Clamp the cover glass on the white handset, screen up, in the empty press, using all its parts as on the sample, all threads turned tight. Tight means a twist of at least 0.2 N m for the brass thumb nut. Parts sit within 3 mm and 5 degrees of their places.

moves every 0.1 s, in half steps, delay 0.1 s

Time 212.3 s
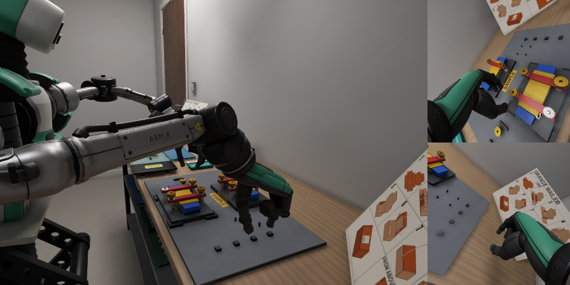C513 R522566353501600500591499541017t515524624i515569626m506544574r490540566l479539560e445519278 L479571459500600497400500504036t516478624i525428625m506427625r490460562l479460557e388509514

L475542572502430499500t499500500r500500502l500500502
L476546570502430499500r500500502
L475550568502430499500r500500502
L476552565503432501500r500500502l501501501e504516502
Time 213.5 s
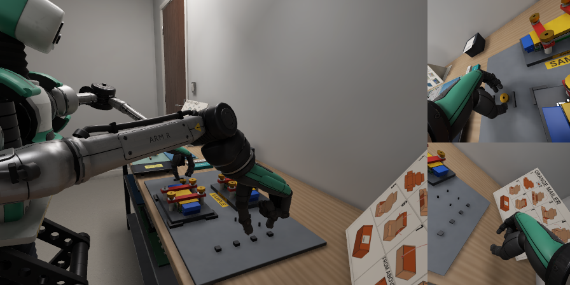C513 R522566353501600500591499541017t515524624i515569626m506544574r490540566l479539560e445519278 L471591482502600499428501431035t515478624i524428625m506428626r490460566l479461560e387517515

L498526501t500495500i500504501m500506500
L500520500i500505500
L499512498t500496500i500507500m500506500
Lt500496500i500507500m500506500
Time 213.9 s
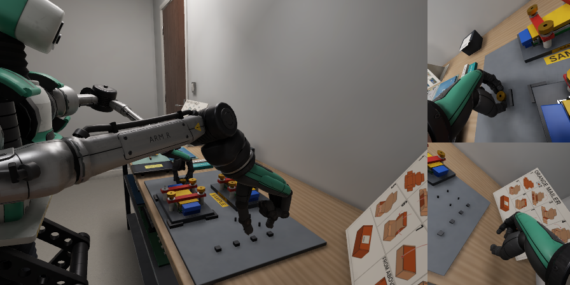C513 R522566353501600500591499541017t515524624i515569626m506544574r490540566l479539560e445519278 L471596482500600499428499431024t515473624i524433626m506435626r490460566l479461560e388519515

L500500500t500496500i500506500m500506500
Lt500501500i500507499m500501499
Lt500497499i500503499m500502499
Lt500492498i499503499m500504498r500500499l500500499
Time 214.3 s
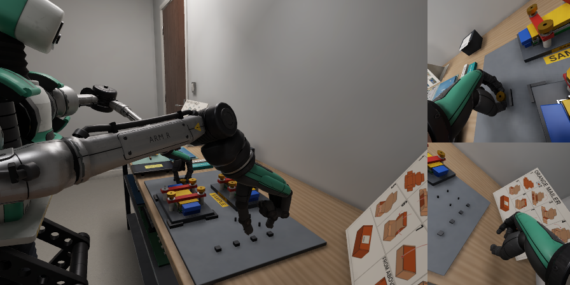C513 R522566353501600500591499541017t515524624i515569626m506544574r490540566l479539560e445519278 L471596482500600499427500431020t515474625i524439626m506438625r490460566l479461560e388519515

Lt501487497i499503499m500505498r500500497l500500497
Lt501490498l501500497
Lr500500497
Lt501492498r500500497l501499497
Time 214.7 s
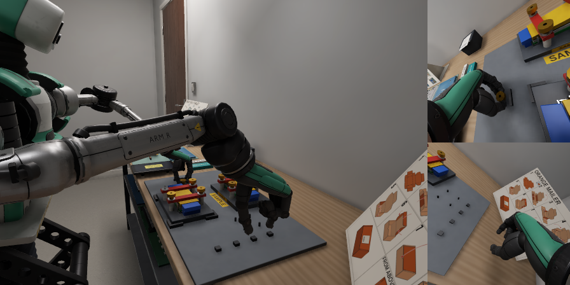C513 R522566353501600500591499541017t515524624i515569626m506544574r490540566l479539560e445519278 L471596482500600499427500431019t515472624i524438626m506438625r490460563l479461557e388519515

L500494500
L499470498t501491498r500500497l500500498
L498442492500498500500r500500497l500500498
L493428469500496500500l500500498
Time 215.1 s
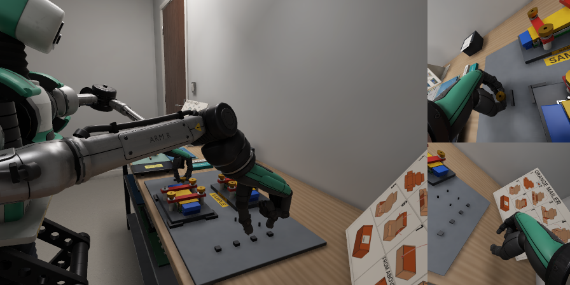C513 R523566354501600500591499541017t515524624i515569626m506544574r490540566l479539560e445519278 L471590481501600499428500431019t515472624i524438626m506438625r491460559l479461554e387517515

L488432444500494500500r499499498l500499498e524470490
L485448423500490500500t501489497i499505498m500505498e547472482
L483466412500488500500t501488497m500506498l500499499e560480476
L481478404501488502500r500499499l500499499
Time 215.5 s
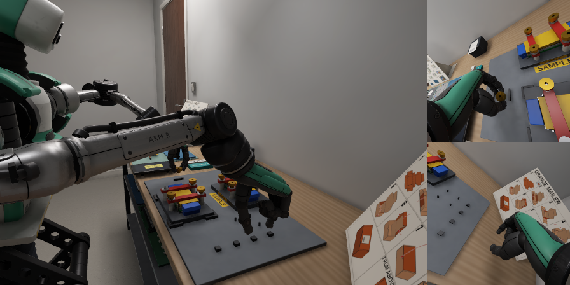C513 R522566353501600500591499541017t515524624i515569626m506544574r490540566l479539560e445519278 L468579467501600499433500426018t516472624i524438625m506438625r490459557l479459552e395512512

L481482404501490502500
L480486403498490501500r500499499l500499499
L480490407498490501500e575494447
L485504423500492500500
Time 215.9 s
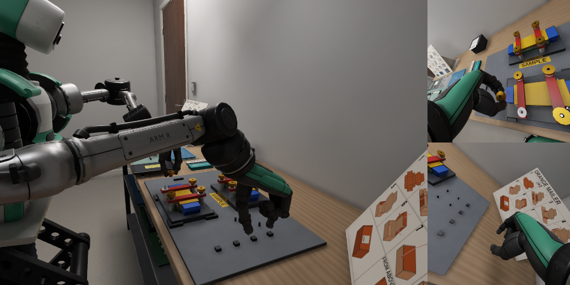C513 R522566353501600499591499541017t515524624i515569626m506544574r490540566l479539560e445519278 L464576447500600499439499421018t516472624i524438625m507438625r490458556l478458551e411511502

L491516445500494500500r500499499e549498457
L494516471e527500475
Le508496490
hold
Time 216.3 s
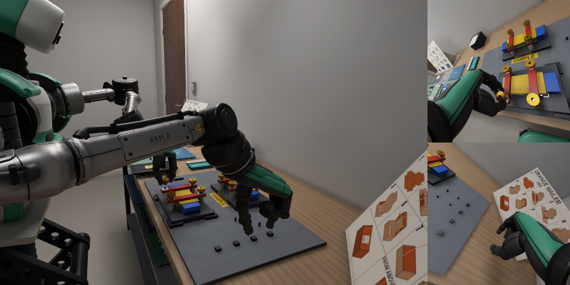C513 R523566353501600500591499541017t515524624i515569626m506544574r490540566l479539560e445519278 L462578439500600499441499419018t516472624i524438625m507438625r490457556l478458551e417511497

hold
hold
hold
L498502501
L497504502498500501500
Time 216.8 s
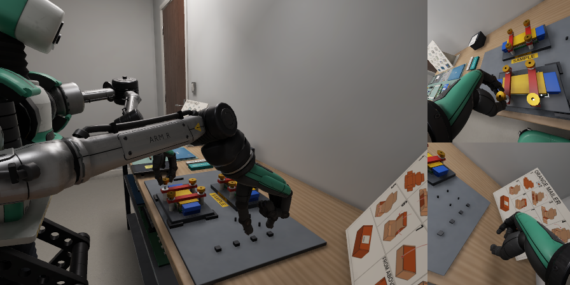C513 R523566353501600500591499541017t515524624i515569626m506544574r490540566l479539560e445519278 L462578439500600499441499419018t516472624i524438625m507438625r490457556l478458551e417511497

L497508502
L498510501498498501500
L500510500
L500508500
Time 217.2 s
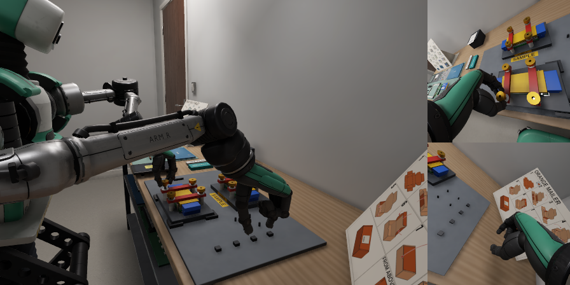C513 R522566353501600500591499541017t515524624i515569626m506544574r490540566l479539560e445519278 L462580439499600498442498419018t516472624i524438625m507438625r490457556l478458551e417512497

L500506500t500494499i500502500m500503499
Lt499500500i500501500m500501500
L500500500t500501500i500499500m500499500
L499500498t500501500i500498500m500498500
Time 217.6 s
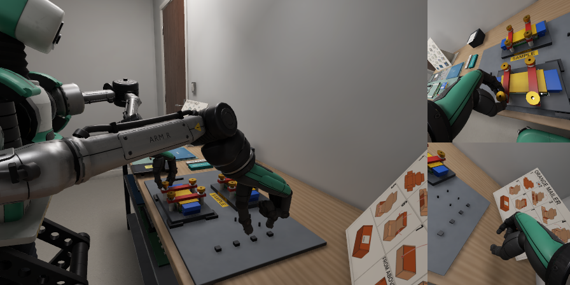C513 R522566353501600500591499541017t515524624i515569626m506544574r490540566l479539560e445519278 L462581439499600498442498419022t515474625i524436626m507436626r490457556l478458551e417513497

Lt500502500i500497500m500497500
Lt500503500i500497500m500497500
L500500500t500503500i500495500m500494500r500500503l500501503
Lt500501500r500501504
Lm500497500r500502507l501502506
L500500500r500501504l500501503
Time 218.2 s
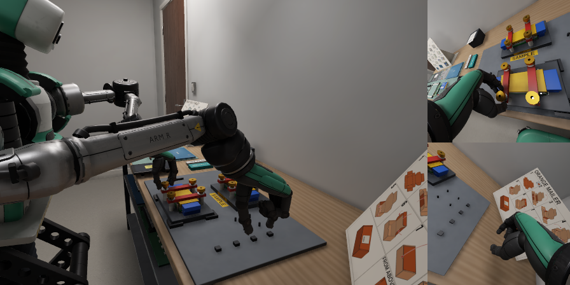C513 R522566353501600500591499541017t515524624i515569626m506544574r490540566l479539560e445519278 L462581439499600498442498419030t515476625i524431626m507431626r490458559l478459554e417513497

Lr500500504l500500503
Lr500500502l500500502
Lr500500502
Lr500500502
L498500504l501500501
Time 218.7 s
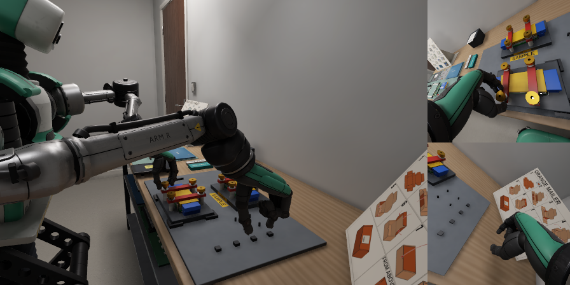C513 R522566353501600500591499541017t515524624i515569626m506544574r490540566l479539560e445519278 L462582439499600498442498419030t515476625i524431626m507430626r490459564l478460558e417513497

L497498523r500501501
L496498541r500501501
L508498546l500501501
L523498540
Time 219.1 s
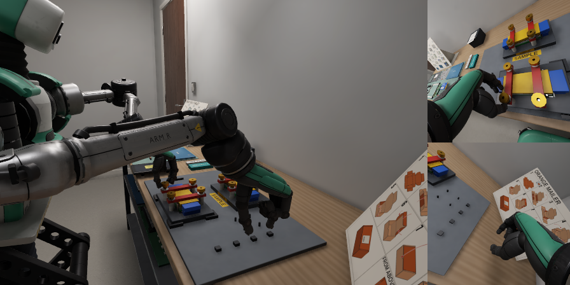C513 R522566353501600500591499541017t515524624i515569626m506544574r490540566l479539560e445519278 L461581444499600498441498419034t515480625i524431626m507430626r490460566l479460559e412513502

L537498520t501493499
L541500499t504493499
L531500475t505494499e530496476
L513500460t506498500e531496475
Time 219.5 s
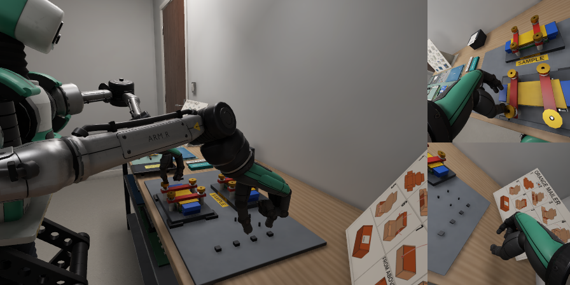C513 R522566354501600499591499541017t515524624i515569626m506544574r490540566l479539560e445519278 L468581448499600498441498419027t512473623i524431626m507430626r490460566l479461560e414512500

L489500458t506502501e527500475
L471502466t504506502
L460502487t500509502
L458504508t496511502
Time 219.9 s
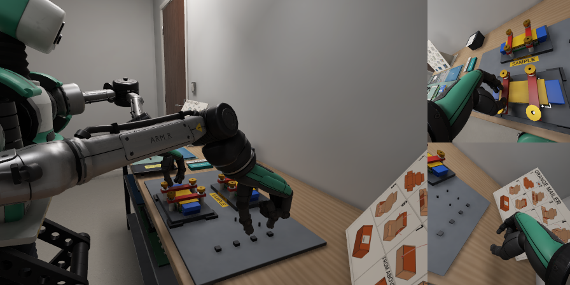C513 R523566353501600500591499541017t515524624i515569626m506544574r490540566l479539560e445519278 L466581441500600498442498419022t522468623i524431626m507430626r490460566l479461560e417512497

L472504531t493510502
L491502544t492504501
L517500541t491497500
L535500528t493492499
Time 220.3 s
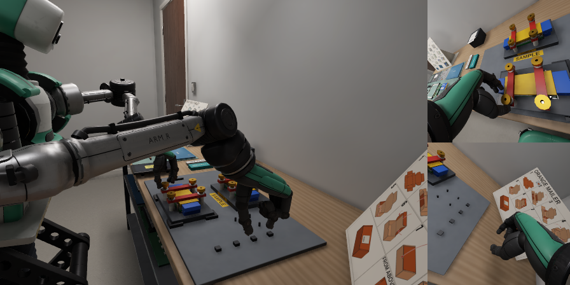C513 R522566353501600500591499541017t515524624i515569626m506544574r490540566l479539560e445519278 L462581446499600498441498419040t517486626i524431626m507430626r490460566l479461560e411513502

L541500504t497489498e513494490
L536500479t503489498
L517500462t506493499
L494500455t508499500
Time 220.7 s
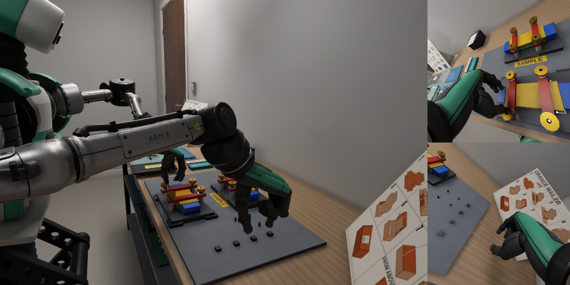C513 R522566354501600499591499541017t515524624i515569626m506544574r490540566l479539560e445519278 L469581446499600498441498419025t508471623i524431626m507430626r490460566l479461560e415512499

L474502464t507505502
L460502479t505510503
L455504503t499514504
L463504524t493517504
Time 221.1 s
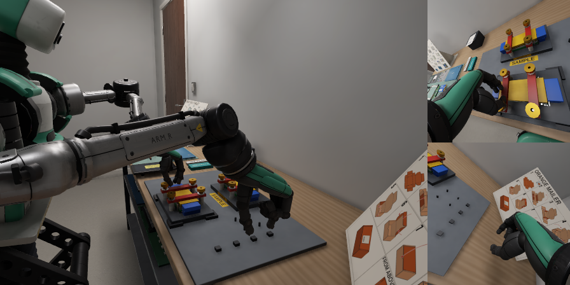C513 R523566353501600500591499541017t515524624i515569626m506544574r490540566l479539560e445519278 L465581440500600498441498419019t524465622i524431626m507430626r490460566l479461560e416513498

L485504541t488514503e468492528
L508502546t487504500
L530502531t491495499
L541500511t496491499
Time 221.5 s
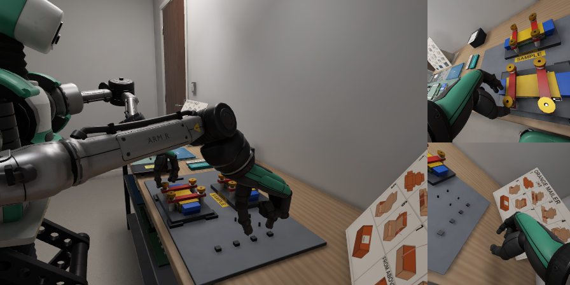C513 R522566353501600500591499541017t515524624i515569626m506544574r490540566l479539560e445519278 L463582447499600498442498419042t513488625i524431626m507430626r490460566l479461560e411512502

L537500483t501489499
L524500465t507489499
L502500455t511494500
L479502457t511502501
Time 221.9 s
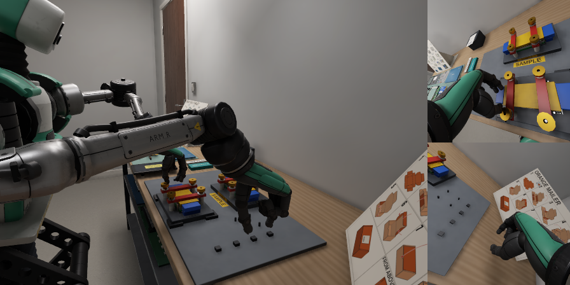C513 R522566354501600499591499541017t515524624i515569626m506544574r490540566l479539560e445519278 L469582445500600498441498419022t507468622i524431626m507430626r490460566l479461560e416513498

L462502474t509510503e506498494
L456504496t504517504e491494508
L463504519t497520505
L476504535t493522505
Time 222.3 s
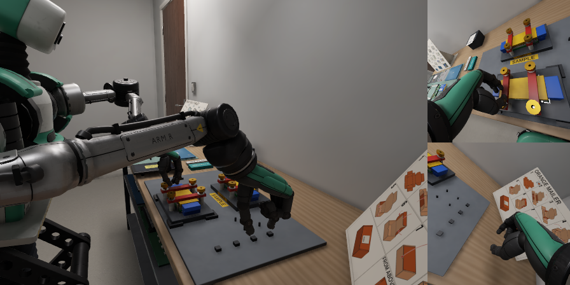C513 R523566353501600500591499541017t515524624i515569626m506544574r490540566l479539560e445519278 L464581441501600498442498419018t529464621i524431626m507430626r490460566l479461560e415512499

L496506541t487520504
L515508538t482513502
L528504521t480498501
L531504501t480486501
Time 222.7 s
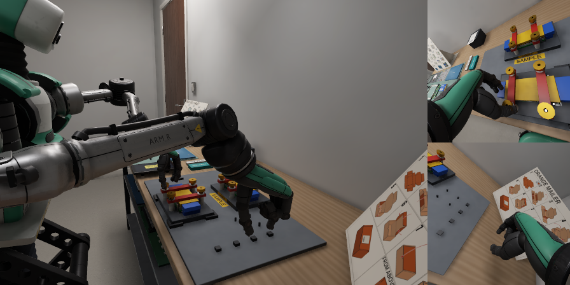C513 R522566353501600500591499541017t515524624i515569626m506544574r490540566l479539560e445519278 L466581447500600497442497419054t531500624i524431626m507430626r490460566l479461560e412512501

L519504482t482477500
L503504470t484472499
L484504472t485471496e517498485
L467504482t489475495e506496494
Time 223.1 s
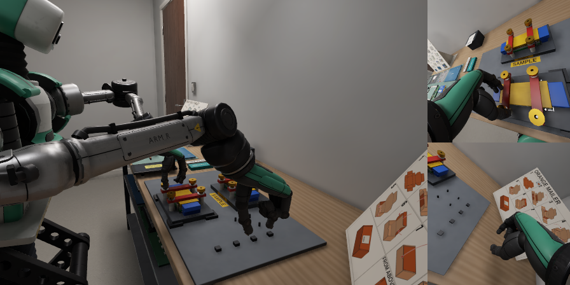C513 R523566353501600500591499541017t515524624i515569626m506544574r490540566l479539560e445519278 L468582441500600497442497419037t513483625i524431626m507430626r490460566l479461560e417513497

L461502504t491480495
L464502526t491484496
L484500544t494485496
L507500547t500489497
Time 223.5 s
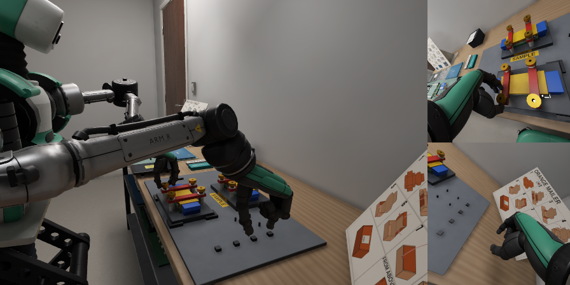C513 R522566353501600500591499541017t515524624i515569626m506544574r490540566l479539560e445519278 L461582444500600498442498419019t505465621i524431626m507430626r490460566l479461560e413513501

L525502531t507505502
L538500513t509512504
L535500489t508512504
L525500471e530496476
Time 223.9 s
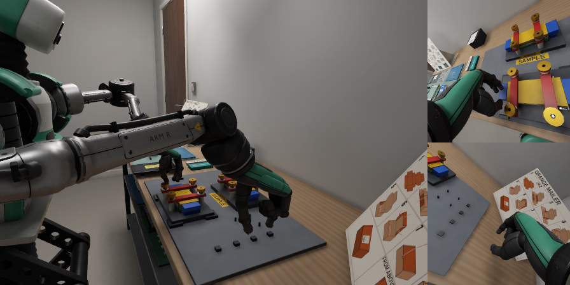C513 R523566354501600500591499541017t515524624i515569626m506544574r490540566l479539560e445519278 L467582448499600498442498419025t512471623i524431626m507430626r490460566l479461560e413513501

L503500461t502504501
L483500459t503506501
L464502470t501509501
L454502485t498511501
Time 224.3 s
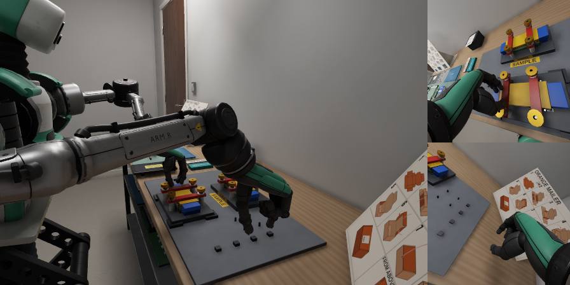C513 R523566353501600500591499541017t515524624i515569626m506544574r490540566l479539560e445519278 L467582441500600498442498419025t520470624i524431626m507430626r490460566l479461560e418513497

L464502493t495510501
L479502496t493506501
Lt497500500
L498500497t499497500
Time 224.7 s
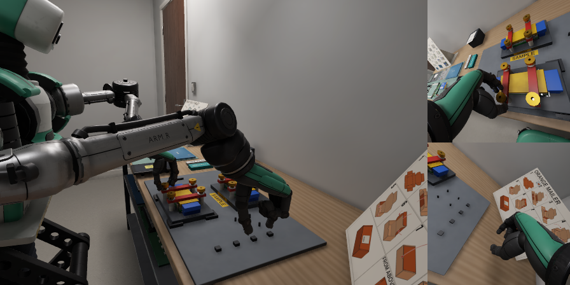C513 R522566354501600500591499541017t515524624i515569626m506544574r490540566l479539560e445519278 L462583440500600498442498419035t514480625i524431626m507430626r490460566l479461560e417513497

Lt501496500
Lt501497500
hold
hold
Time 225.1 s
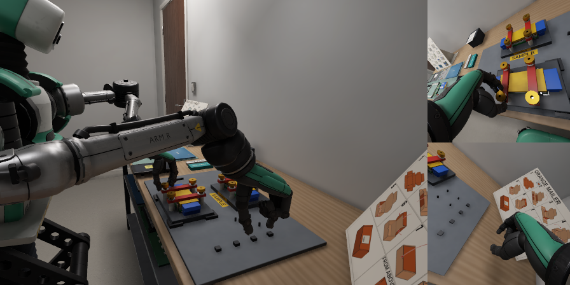C513 R522566353501600500591499541017t515524624i515569626m506544574r490540566l479539560e445519278 L462582439499600498442498419031t515476625i524431626m507430626r490460566l479461560e417513497

L498498520
L497496539
L506496545e467490526
L519498540t500497499e476490519
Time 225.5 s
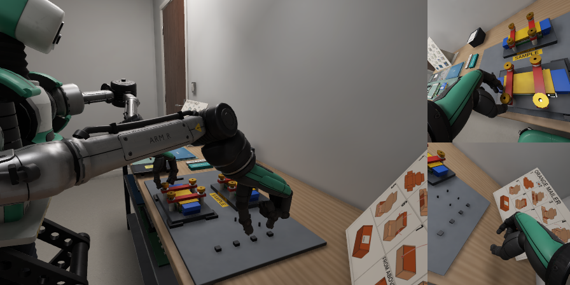C513 R522566353501600500591499541017t515524624i515569626m506544574r490540566l479539560e445519278 L462582446499600498441498419035t513481625i524431626m507430626r490460566l479461560e412513501

L532500523t501493499e494494506
L540500505t503493499
L536500482t505494499
L522498466
